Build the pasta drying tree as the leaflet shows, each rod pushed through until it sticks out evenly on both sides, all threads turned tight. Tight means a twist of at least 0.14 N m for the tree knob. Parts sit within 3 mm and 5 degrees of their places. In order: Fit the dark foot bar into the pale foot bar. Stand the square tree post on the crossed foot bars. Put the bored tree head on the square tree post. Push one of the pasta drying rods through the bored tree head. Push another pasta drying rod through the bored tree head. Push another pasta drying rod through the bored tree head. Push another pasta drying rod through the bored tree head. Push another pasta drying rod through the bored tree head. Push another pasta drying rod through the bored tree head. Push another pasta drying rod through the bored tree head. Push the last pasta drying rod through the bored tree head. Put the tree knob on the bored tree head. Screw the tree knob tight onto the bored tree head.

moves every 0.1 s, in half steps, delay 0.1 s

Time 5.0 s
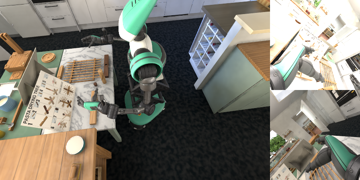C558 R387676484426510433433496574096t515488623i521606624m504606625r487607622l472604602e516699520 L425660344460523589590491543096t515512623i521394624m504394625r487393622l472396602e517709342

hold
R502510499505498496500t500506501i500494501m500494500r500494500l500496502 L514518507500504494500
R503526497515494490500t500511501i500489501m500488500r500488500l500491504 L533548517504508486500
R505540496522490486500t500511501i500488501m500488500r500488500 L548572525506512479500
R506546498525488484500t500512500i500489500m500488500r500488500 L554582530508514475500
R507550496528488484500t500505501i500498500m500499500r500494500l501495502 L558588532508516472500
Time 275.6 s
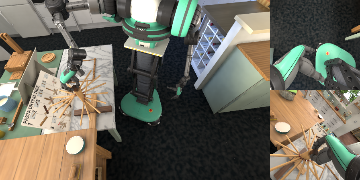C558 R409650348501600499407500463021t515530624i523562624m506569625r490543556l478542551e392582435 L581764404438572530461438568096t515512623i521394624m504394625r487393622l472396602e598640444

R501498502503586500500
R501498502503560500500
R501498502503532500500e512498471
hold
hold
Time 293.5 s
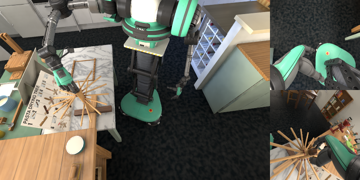C558 R408650349499600500563500422040t515519624i523574625m506574625r490540566l478539559e390585449 L581764404438572530461438568096t515512623i521394624m504394625r487393622l472396602e598639444

R498500501502396499500
R497500500500392500500
R499500498501390502500e533504393
R500500500503390500500
R500498500503390500500e548494399
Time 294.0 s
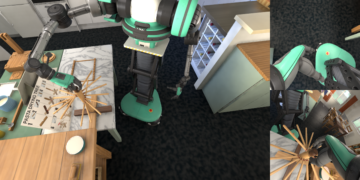C558 R408650349500600499600500505040t515519624i523574625m506574625r490540566l478539559e394589427 L581764404438572530461438568096t515512623i521394624m504394625r487393622l472396602e598639444

R498498501501406502500
R497498500503426503500
R497500500503456503500
hold
hold
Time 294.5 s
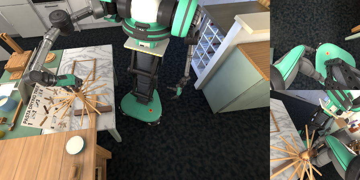C558 R408650349501600500577500564040t515519624i523574625m506574625r490540566l478539559e403588410 L581764404438572530461438568096t515512623i521394624m504394625r487393622l472396602e598640444

R498500501
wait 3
R500500500500498500500
hold
hold
Rt500502500i500499500m500499500
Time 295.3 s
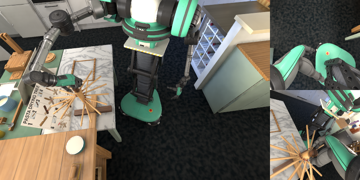C558 R408650349500600500576500564040t515519624i523574625m506574625r490540566l478539559e404588409 L581764404438572530461438568096t515512623i521394624m504394625r487393622l472396602e598640444

R500500500500502500500t500507500i500494500m500493500
Rt500505500i500495500m500496500
Rt501506499i500498500l501500499
R500500500500502500500t501513497i499495499m500494498r500500497l501500498
Rt502520495i499491498m500490497l501500497
R500500500500504500500t501519495r500500497
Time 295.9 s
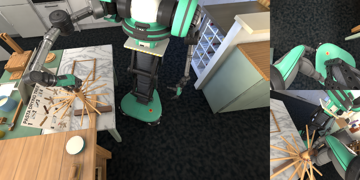C558 R408650349500600500577500563025t515528623i523567625m506570625r490540564l479539558e404588409 L581764404438572530461438568096t515512623i521394624m504394625r487393622l472396602e598640444

R500500500500510500500i500493498m499488496r500500497l501500497
R501500502500530500500t501517495m499487496r500500497e487492522
R501500502500554500500t501511497i500497499m499490497r500500497l500500498
R501500502498582501500t501513497i499497500r500500497l500500498
R501500502500600500500l500500498
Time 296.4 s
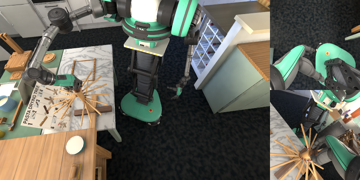C558 R408650349500600500592500540023t515529624i524565624m506569625r490540560l479539554e401587413 L581764404438572530461438568096t515512623i521394624m504394625r487393622l472396602e598639444

R501500502499608498500t501515495i499496499m500489496r500501498l500501498e455496596
R501500502499610498500t502517494i499494498m500488496
R503500500497610500500t502518494r499501499l500501499
R502500499497608500500r499501499l500501499
R503500497497602500500e488484581
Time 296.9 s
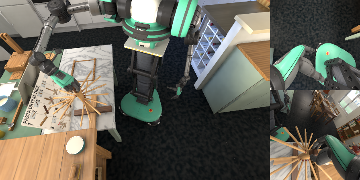C558 R408650349499600500585501448023t515529624i523564624m506569625r490540558l479540552e392587437 L581764404438572530461438568096t515512623i521394624m504394625r487393622l472396602e598640444

R502500499499594498500
R502500499500588500500r500501499l500501499
R502500499498584501500
R502500499498582501500
R502500499497582500500r500502499
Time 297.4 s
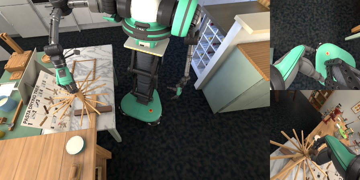C558 R409650349500600501522501402023t515529624i523564624m506569625r490542556l478542551e390584452 L581765404438572530461438568096t515512623i521394624m504394625r487393622l472396602e598639444

R500500497498584501500
R499500498498590501500
R497500497500598500500
R497500497499606498500
R499500496500610500500
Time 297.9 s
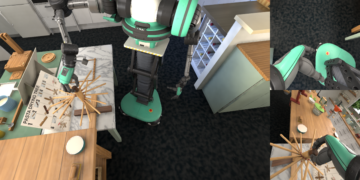C558 R409650348501600500445500416023t515529624i523565624m506569625r490543556l478542551e390585449 L581764404438572530461438568096t515512623i521394624m504394625r487393622l472396602e598639444

R499498498501612502500
R500500500501610502500e526498397
R500500500501604502500
R500498500503588500500
R501498502503564500500e524506445
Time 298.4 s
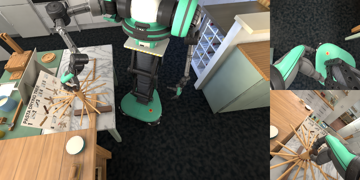C558 R408650348500600499400500495023t515529623i523565624m506569625r490543556l478542551e395586426 L581765404438572530461438568096t515512623i521394624m504394625r487393622l472396602e598640444

R500500503503534500500t501517495i499495499
Rt500511497i500498500m500491497
hold
hold
hold
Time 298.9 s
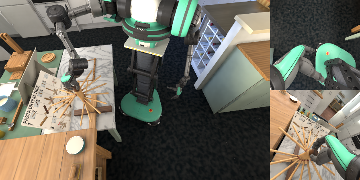C558 R409650348500600500401500516023t515529624i523565625m506569625r490543556l478542551e398587420 L581764404438572530461438568096t515512623i521394624m504394625r487393622l472396602e598639444

Rt500507498i500498499m500495498
Rt500501500i500499500m500499500
R500498500500498500500t500499500i500501500m500501500
R500498500500496500500t500499500i500502500m500502500
R500500500500494500500t500498500i500503500m500502500
R500500500500488500500t500498500i500503500m500503500
R500500500500468500500t500494500i500506500m500504500r500499502l500499501
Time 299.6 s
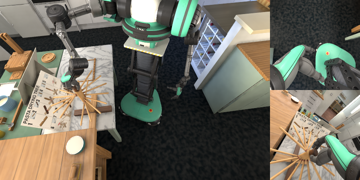C558 R409650348500600500401500513029t515526624i524567625m506572625r490543556l478542551e397586420 L581764404438572530461438568096t515512623i521394624m504394625r487393622l472396602e598639444

R500500500500446500500m500502500r500498506l501498505
R501500502500420500500i500504501r500498504l500498504e475488563
R501498502500402500500t500498501i500502501r500497504l501499506
R501498502500392500500r500498504
R501498502500390500500t500499500i500501500l501500504
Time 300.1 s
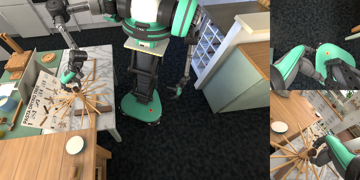C558 R409650348500600501412500452039t515520624i524574626m506574626r490540561l478540556e393585432 L581764404438572530461438568096t515512623i521394624m504394625r487393622l472396602e598639444

R501500502500390500500l500500502
R501500502499392498500r500500502e492494575
R498500501499400498500
R497498500499410498500r500501501
R500500500499416498500r500501501
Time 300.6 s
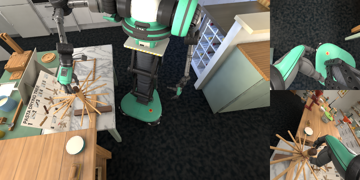C558 R409650349499600501487501401040t515519624i524574626m506574626r490539565l478540559e390584452 L581764404438572530461438568096t515512623i521394624m504394625r487393622l472396602e598639444

R500498500500418497500
R497498500500418497500
R497500500500412497500
R500500500499406498500
R500498500500400497500e507508434
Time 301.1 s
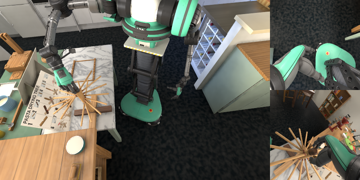C558 R408650349499600500558501419040t515519624i524574626m506574626r490540566l478540559e390585450 L581764404438572530461438568096t515512623i521394624m504394625r487393622l472396602e598639443

R499498498502394499500
R499498498502390499500
R500500500502390499500e531506398
R500500500500390500500
R499498498501390502500
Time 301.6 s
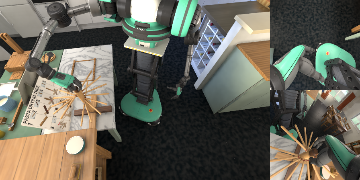C558 R408650349500600499600500499040t515519624i524574626m506574626r490540566l478540559e394588428 L581764404438572530461438568096t515512623i521394624m504394625r487393622l472396602e598639444

R498500501504400502500
R499498498504420502500e541494437
R499498498501446502500
hold
hold
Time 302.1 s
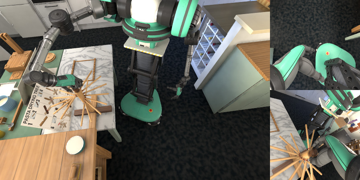C558 R408650349501600499577500564040t515519624i524574626m506574626r490540566l478540559e403588410 L581765404438572530461438568096t515512623i521394624m504394625r487393622l472396602e598640444

R498500501501500502500
hold
R500500500t500505500i500494500m500494500
Rt500510500i500488500m500489500
Rt500504500i500498500m500498499
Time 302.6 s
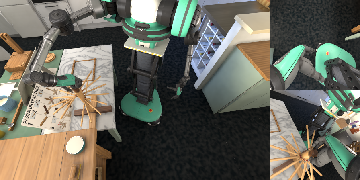C558 R408650349500600500577500564035t515522624i524572626m506571626r490540566l478540559e404588409 L581764404438572530461438568096t515512623i521394624m504394625r487393622l472396602e598640444

R501498502t501512497i499495498m500495497r500500498l501500499
R501500502500502500500t502522493i498492497m500490495r500500497l501500497
R500500500t502528490i498487496m499485495
R500500500500504500500t502525491m499485495r500500497
R500500500500506500500t502523492r500500497l500500498
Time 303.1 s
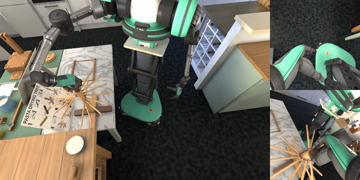C558 R408650349500600500577500564022t516529623i523564624m506569625r490540563l479540557e403588409 L581764404438572530461438568096t515512623i521394624m504394625r487393622l472396602e598640444

R500500500500520500500t501517495i500494498m500488496l500500498
R500502500500540500500r500500497l500501498
R500502500498566501500l500501498
R501502502498588501500t501519494i499494499m500487496r500501497l500501498e459498572
R500502503500602500500t501522493i498493498m500486495l500501498
